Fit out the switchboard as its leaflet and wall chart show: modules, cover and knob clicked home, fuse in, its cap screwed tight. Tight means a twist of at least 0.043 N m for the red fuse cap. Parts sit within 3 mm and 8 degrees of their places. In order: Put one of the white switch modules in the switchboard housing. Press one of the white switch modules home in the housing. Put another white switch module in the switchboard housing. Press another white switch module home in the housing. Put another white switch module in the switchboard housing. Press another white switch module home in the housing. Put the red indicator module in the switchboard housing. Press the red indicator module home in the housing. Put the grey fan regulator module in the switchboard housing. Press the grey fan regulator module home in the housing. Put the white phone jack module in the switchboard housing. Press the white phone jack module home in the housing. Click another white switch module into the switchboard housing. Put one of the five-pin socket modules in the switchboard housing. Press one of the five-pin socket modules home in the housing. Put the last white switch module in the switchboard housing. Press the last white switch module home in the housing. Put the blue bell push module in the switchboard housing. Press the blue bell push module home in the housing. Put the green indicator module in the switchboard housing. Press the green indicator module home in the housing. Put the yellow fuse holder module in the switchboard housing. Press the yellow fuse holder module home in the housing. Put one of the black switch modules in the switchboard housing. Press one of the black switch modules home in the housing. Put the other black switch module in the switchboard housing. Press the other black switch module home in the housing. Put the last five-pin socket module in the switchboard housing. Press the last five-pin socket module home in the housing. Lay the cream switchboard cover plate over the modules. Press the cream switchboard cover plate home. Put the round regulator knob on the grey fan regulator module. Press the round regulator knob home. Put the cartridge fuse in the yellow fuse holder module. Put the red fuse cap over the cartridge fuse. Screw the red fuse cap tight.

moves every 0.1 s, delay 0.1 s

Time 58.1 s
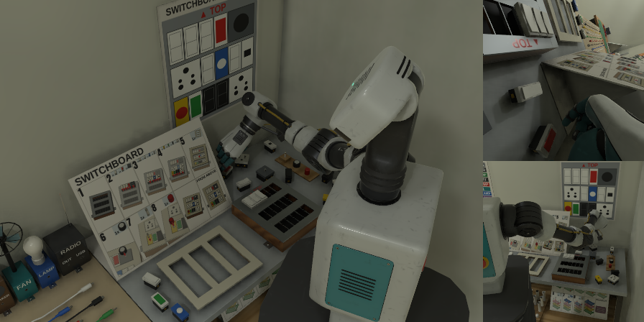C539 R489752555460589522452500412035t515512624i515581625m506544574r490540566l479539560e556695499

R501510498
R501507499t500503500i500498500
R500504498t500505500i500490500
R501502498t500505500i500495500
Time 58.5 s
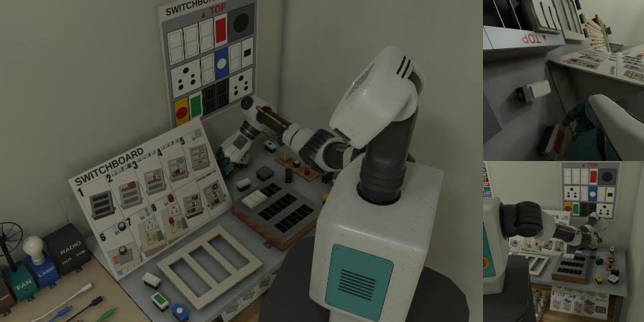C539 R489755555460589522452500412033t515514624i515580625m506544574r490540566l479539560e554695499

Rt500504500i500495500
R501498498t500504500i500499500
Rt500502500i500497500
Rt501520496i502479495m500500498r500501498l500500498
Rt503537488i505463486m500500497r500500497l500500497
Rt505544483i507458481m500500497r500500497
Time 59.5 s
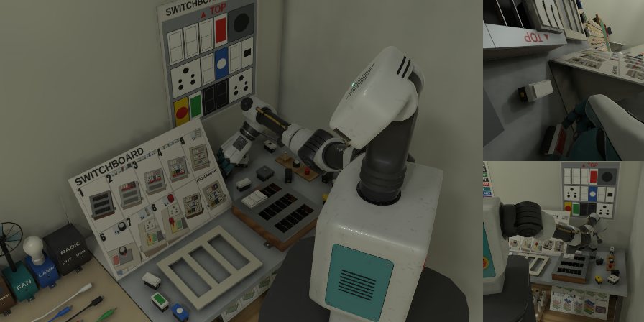C539 R489756555460589522452500412023t513520624i516573625m506544570r490540562l479540555e554695499

R504462496500503495500t504525493i502475493m500500497l500500498
R509459492499507489500t502520495i500480495m500500497r500501497l500500498
R514465487500513482500t503517496i499483496m500500497l500501498
R518477484502519477500t502515497i501485497m500500497
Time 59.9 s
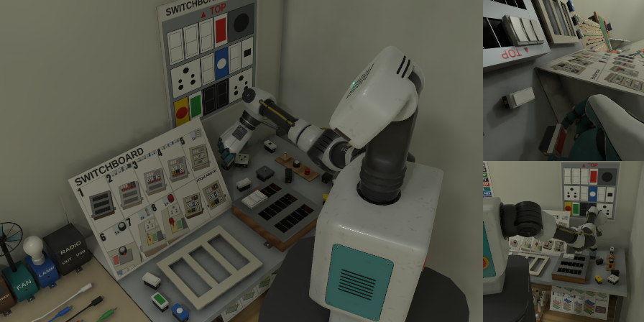C539 R491744554468592524448504415024t516519624i515573625m506544566r491540558l479540553e561695500

R521488482504527474500i502484497m500501498r499501499
R523495480507533475500t501519496i503480495l500501499
R524499477510538478500t501525494i504475493r499501499
R524500474514542484500t501528493i504473492r500502499
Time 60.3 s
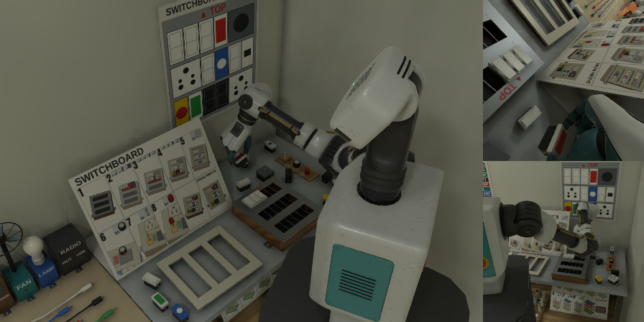C539 R500738548509594532427528437025t517519624i515573625m506545563r490541557l479541551e568700497

R522500471517546492500t501529492i503471491
R520499470519547500500
R518499469520547507500t502528493i504472492
R517498469519545513500t501526493i504474492
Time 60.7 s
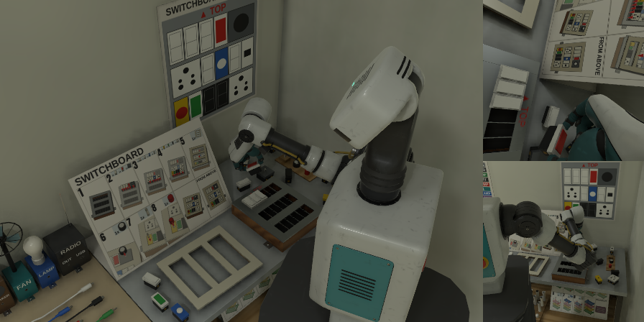C539 R511738536544583534411545505025t516519624i514573625m506545563r490543556l478542551e579713484

R516498471518542518500t501524494i504476494
R515498474516537521500t501522495i503479495
R513500479514530520500t500519496i503481496
R510502483511522517500t500518496i503482496
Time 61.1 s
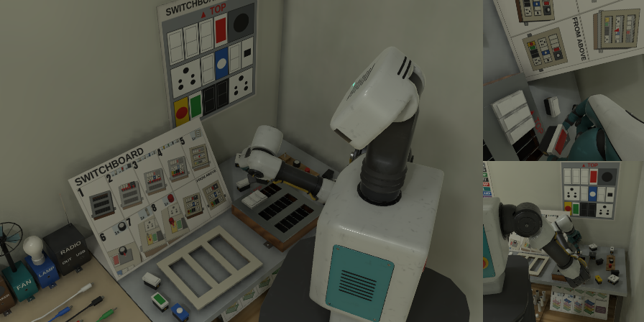C539 R517738526542586530419520555025t516519624i515573625m506545563r490543556l478542551e585720473

R506505490507513510500t500517497i503483496
R503506495503506505500i502482496
R501505498t501520496i502480495
Rt501523495i502478494
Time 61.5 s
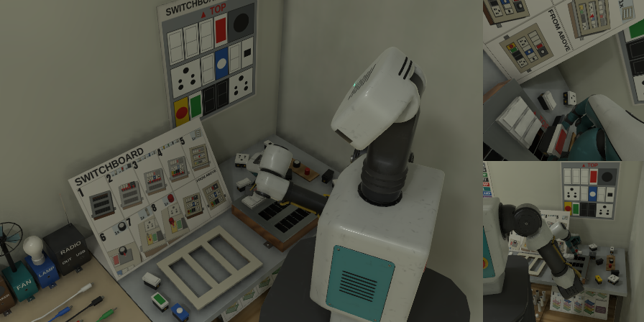C539 R520740521533589531431500573025t516518624i515573625m506545563r490543556l478542551e590724462

hold
Rt501522495i503479494
Rt501520495i503480495
R499500499500501500500
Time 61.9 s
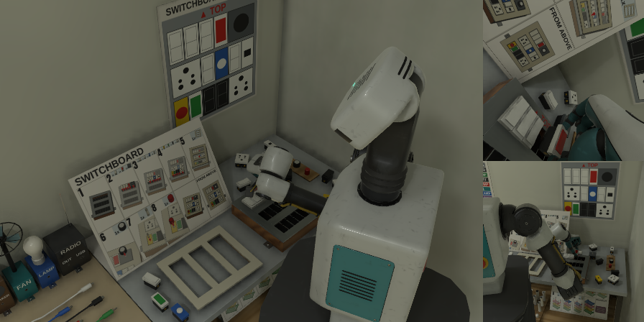C539 R520741521533589531432500573025t515519624i514573625m506545563r490543556l478542551e590724461

R498502499t501522495i503479495
R498503499t501524494i503477494
R499504499t501525494i503476493
R499504499
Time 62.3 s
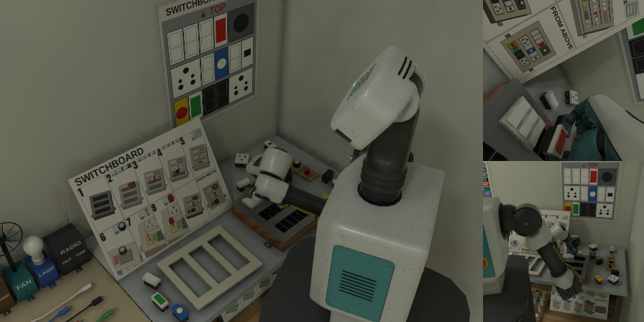C539 R519742521533589531432500574025t515519624i515573625m506545563r490543556l478542551e589725460

R499504498t501524494
R498504498i504477494
R499505498
R499505499t501523495i504478494
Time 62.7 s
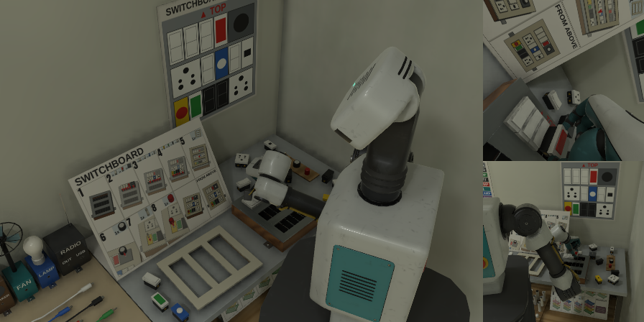C539 R519744521533589531432500573025t515519624i514573625m506545563r490543556l478542551e589725459

R499505499
R499505499
R500505499
R500505499
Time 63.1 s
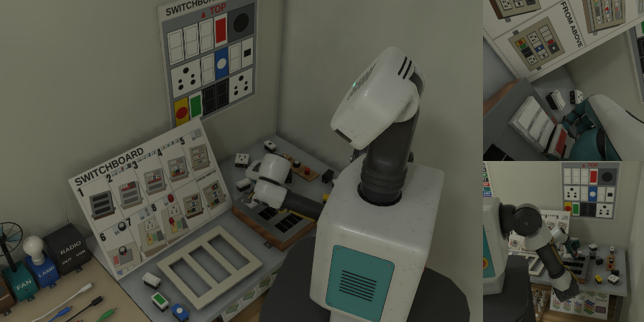C539 R519746521533589531432500573025t514519624i515573625m506545563r490543556l478542551e589726457

R500504499
Rt505523495
R500502499
hold
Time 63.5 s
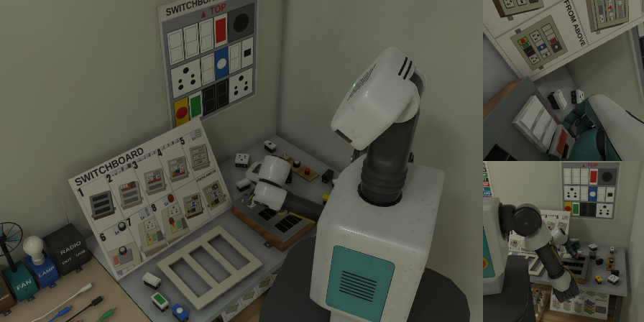C539 R519748521533589531432500573025t514519624i515573625m506545563r490543556l478542551e589726457

hold
Rt501515497i501486497
R499498499t500503500i500498500
R500497499t499498500i500502500
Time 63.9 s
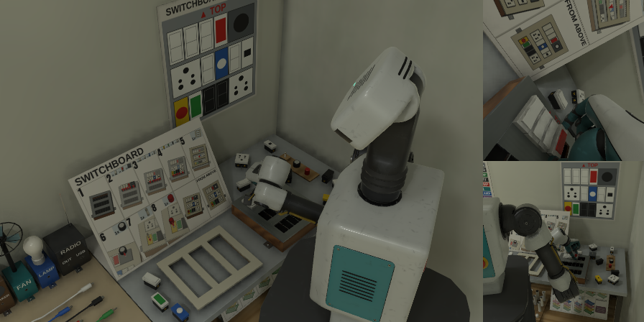C539 R519748521533589531432500573025t515518624i515573625m506545563r490543556l478542551e589726457

R499495500t500496500i501503500
R500488500t500493500i500507500m500500502r500499501l500499501
R501482497m500499506r500499502
R511486486t500497500m500498507r500498506l500498505
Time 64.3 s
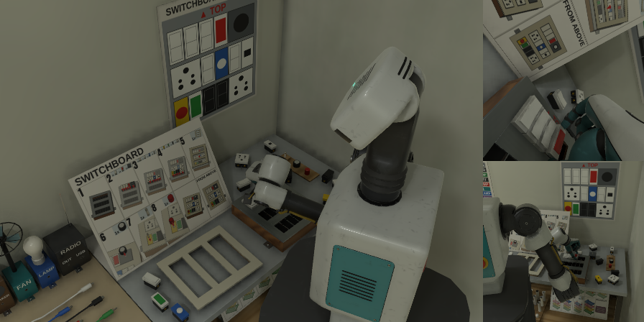C539 R519746521533589531432500573032t515514624i515577625m506545563r490543556l478542551e589726458

R519495477t501500500m500499507r500499504l500499504
R517505479t500501500m500500505r500497504
R508511489t500501500m500500504r500499505l501499503
R501513497m500500502
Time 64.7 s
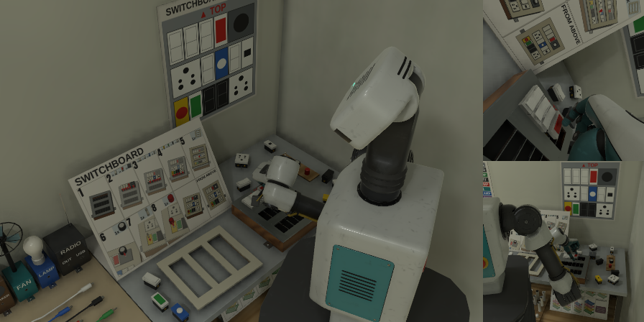C539 R525744515533589531432500573036t515512624i515581626m506543572r490540561l478540555e595725454

R500513499l501499503
R500511499i503498500
R500508500i503497500
hold
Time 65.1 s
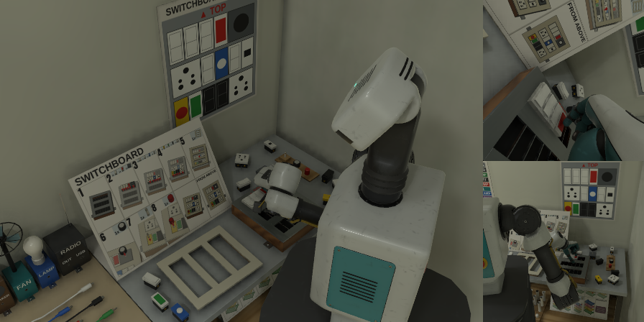C539 R525747514532589532432498573035t515512624i513582625m506543574r490540566l479538559e596726451

Ri503498501
Ri504498501
R500501500
R500493500
R495483501497499499500i504498501
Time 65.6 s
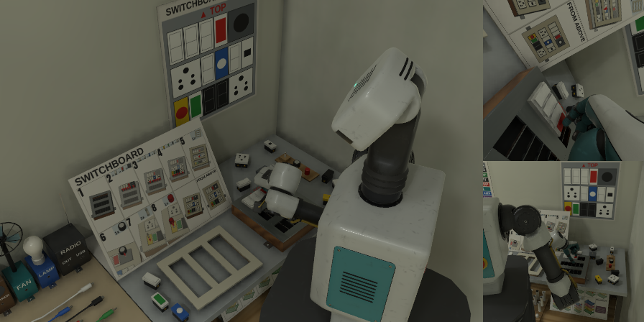C539 R525746514532589532432498574035t515512624i515582625m506543574r490540566l479538559e596726452

R484474504497497502500i501499501
R474475507495496504500i498501500
R466485510493495506500
R465494511493495506500
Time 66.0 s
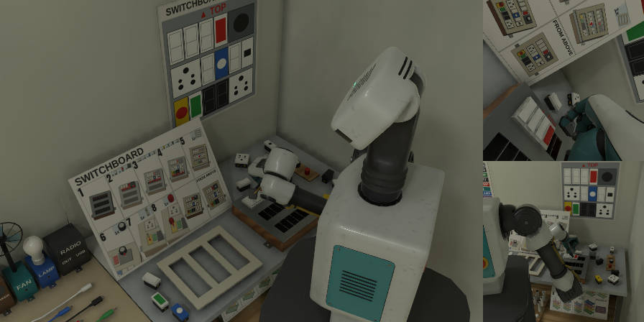C539 R518739516528592528429500571035t515512624i516581626m506543574r490540566l479538559e592725459

R469498510494495506500
R478498507496497504500
R489498503
hold
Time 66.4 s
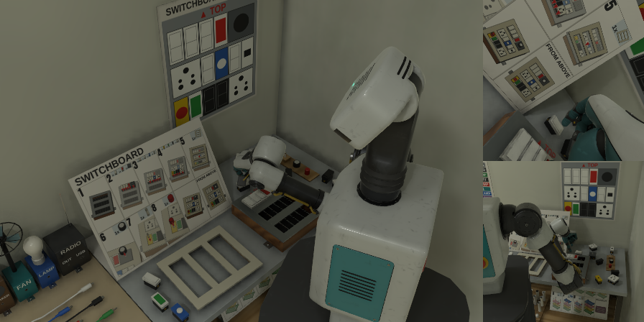C539 R507738520521595523426500567035t515512624i515581626m506543574r490540566l479538559e583724466

hold
hold
hold
B500500499
B499498490
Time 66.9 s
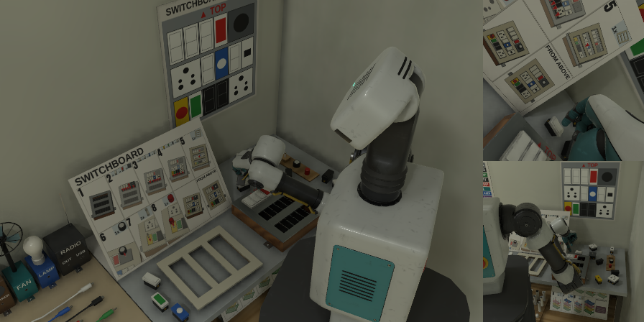C539 R507738520521595523426500567035t515512624i515581626m506543574r490540566l479538559e583724466

B498494473
B497489456
B496487445
B496486440
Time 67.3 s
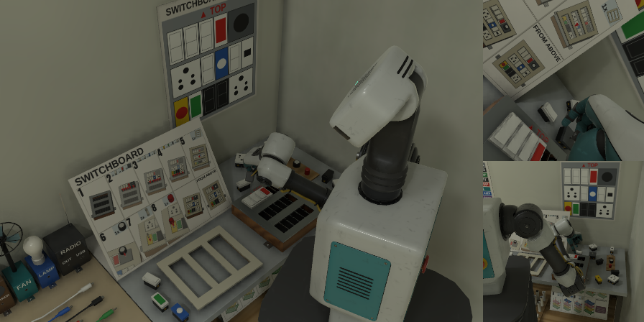C539 R518738525522595521431500572035t515512624i515581626m506543574r490540566l479538559e591724466

B496487442
B497489454
B498493469
hold
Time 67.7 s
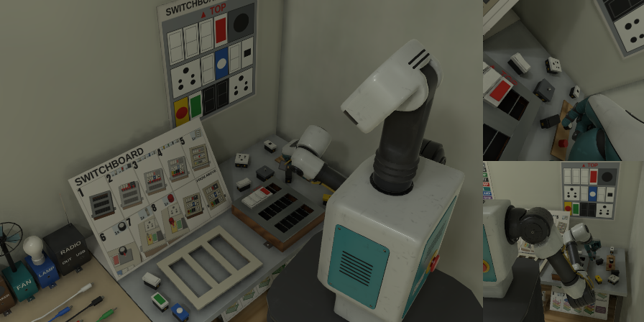C539 R547738534525595517444500583035t515512624i515581626m506543574r490540566l479538559e607724463

R497498499500500500500
hold
R499499500
hold
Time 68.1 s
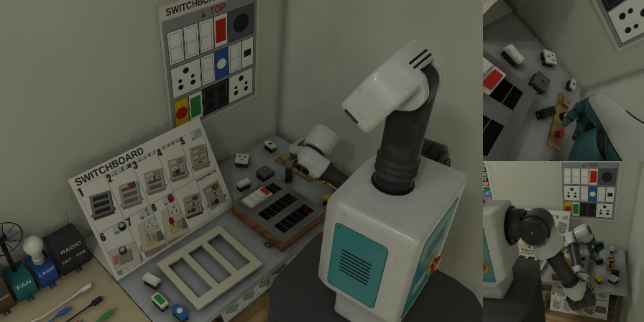C539 R549738534525595517446500584035t515512624i515581626m506543574r490540566l479538559e609724462

hold
hold
hold
R497498500
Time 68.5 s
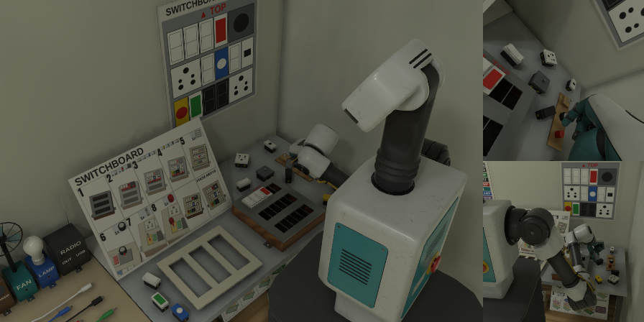C539 R550738534525595516446500584035t515512624i515581626m506543574r490540566l479538559e609724462

R490498506498498502500
R480499513496496505500
R468499521494494508500
R460498527493493510500
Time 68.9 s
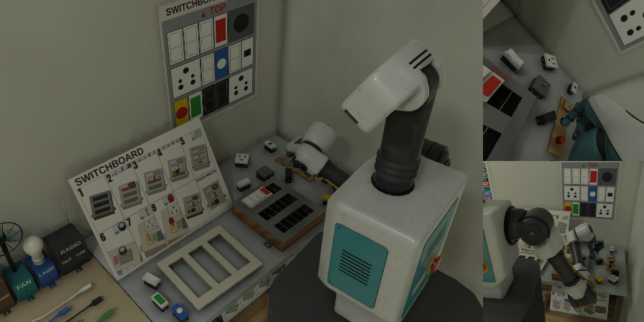C539 R546738537522596515443501582035t515512624i515581626m506543574r490540566l479538559e607723465

R455498530492492511500
R456500529492492511500
R461509525493493510500
R470520519494495508500
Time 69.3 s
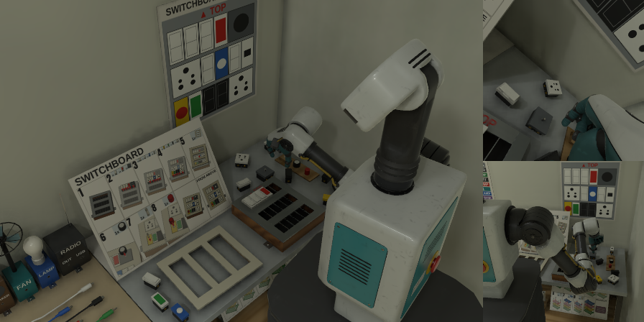C539 R527739549506600504434501575035t515512624i515581626m506543574r490540566l479538559e591719477

R483526510
R493525503499499502500
R499515499
R501505499
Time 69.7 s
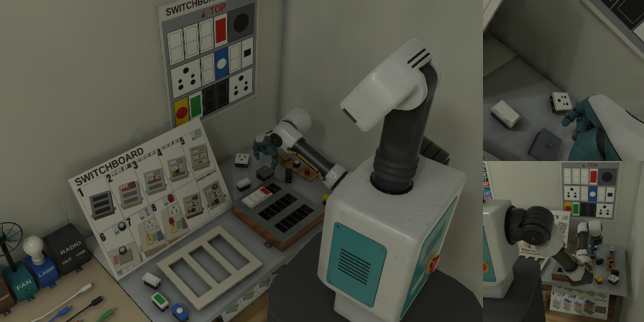C539 R520749554501600499432501573035t515512624i515581626m506543574r490540566l479538559e586720476

hold
hold
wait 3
R501498498
hold
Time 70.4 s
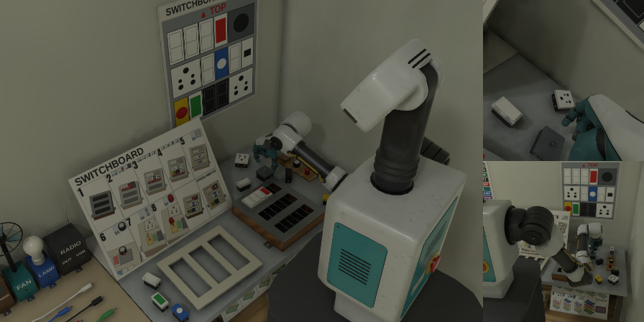C539 R521750554501600500432500573035t515512624i515581626m506543574r490540566l479538559e587720476

hold
hold
R500501498
R500504498500500501500
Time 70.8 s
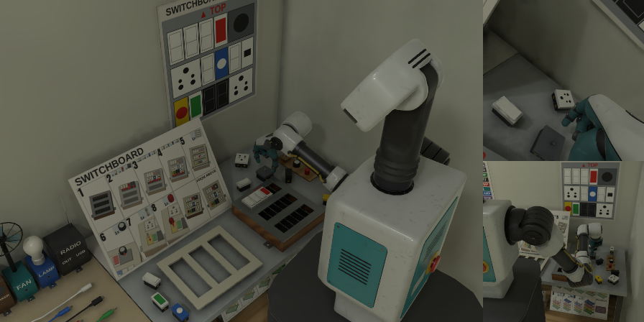C539 R521750553500600500432500573035t515512624i515581626m506543574r490540566l479538559e587720476

R500508498
R500510498
R499510498
R499508499t500506500i500495500
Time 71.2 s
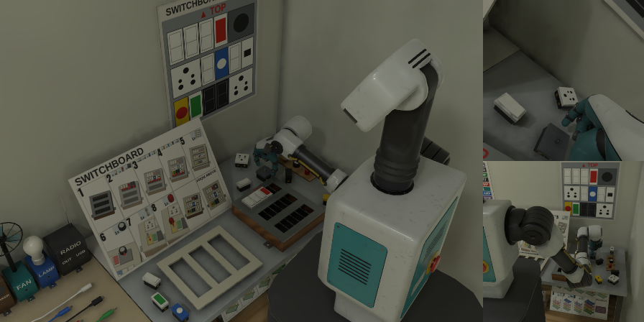C539 R521753553500600500432500573035t515512624i515581626m506543574r490540566l479538559e587720475

R500504499t500510500
R500501499t500505500i500495500
Rt500504500i500494500
Rt501507499i501491499
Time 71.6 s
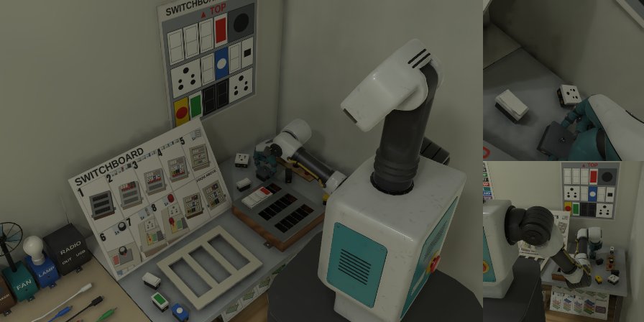C539 R521756553500600500432500573026t515518625i515576626m506543574r490540566l479538559e587721474

Rt502526493i503474493m500500498r500501498l500501499
Rt504541484i505460484m500500497r500500497l501500497
Rt504541484i505460483m500500497r500500497l501500497
Rt504539485i504461484m500500497r500500497l501500497
Rt505536487i502463485m500500497r500500497
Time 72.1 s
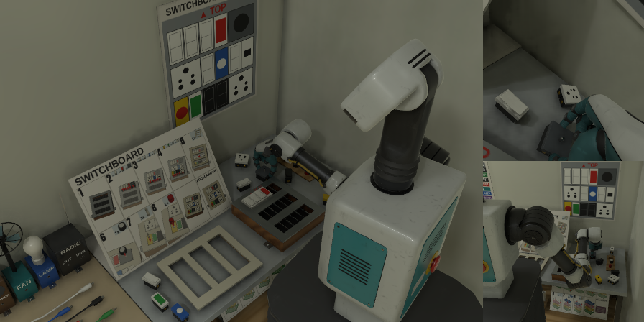C539 R521756553500600500432500573022t514522624i518574626m506543571r490540563l479539556e587721474

R500494499t506530490i501468489m500500497r500500497l500500498
R500485499t506526493i501473492m500500497r500500497l500500498
R501472497t504520495i501479495m500500497l500501498
R501460492t502516496i500483496m500500497r500501497l500501498
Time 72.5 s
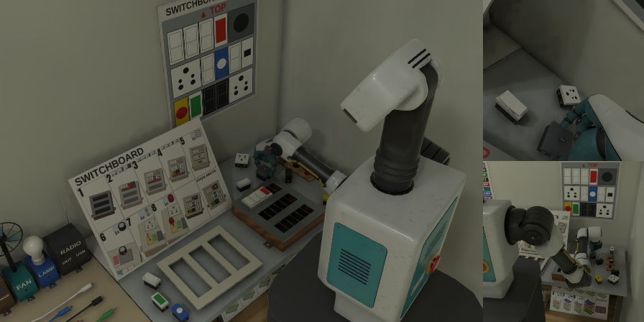C539 R521753553500600500432500573023t516521624i516574626m506543567r491540559l479539553e588720476

R503458482t501513497i501486497m500500497
R506464471t500513498i501487498m500501498l500501499
R509477461t501518496i502482496r499501499
R510488456t502526493i504475493m500501499
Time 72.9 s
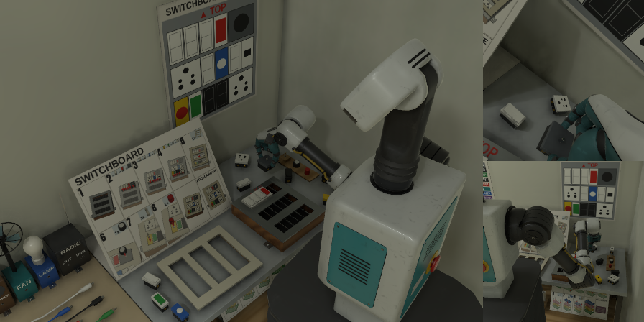C539 R522739547499600500432499573024t516519624i515574625m506544564r491541557l479540552e591720476

R509497457t502527493i504474493r499502499l500501500
R507503461t502528492i504473492
R505506472t501529491i503471491
R502509484i503472492
